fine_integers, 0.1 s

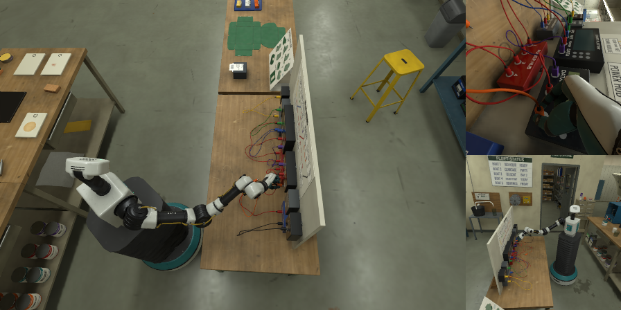R 675 -549 201, 44 -61 -66, 81 58 0, 3, tips 17 34 124, 16 59 125, 6 45 63, -10 43 56, -22 42 50. Base. Camera 159 -759 1562, 31 35 -88, 68 -73 -5
67471,-54906,20100,10695,20760,-4831,323,1705,3364,12414,1581,5851,12492,620,4523,6264,-993,4265,5569,-2183,4166,5044,0,0,0

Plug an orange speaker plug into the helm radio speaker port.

67689,-55088,20101,10686,20767,-4844,0,2148,6793,10789,2278,2561,10695,615,4526,6257,-1045,4219,5638,-2144,4168,5033,4,1,-6
